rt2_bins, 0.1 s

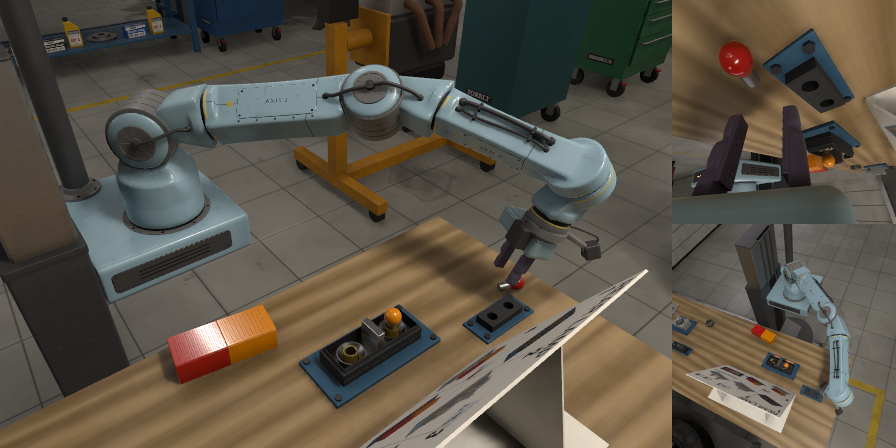R 426 -546 59, -30 15 -94, -45 -89 0, 34. Base. Camera -174 -876 606, 49 65 -58, 80 -60 -1

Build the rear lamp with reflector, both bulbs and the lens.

0 128 128 128 128 128 128 135 137 127 128
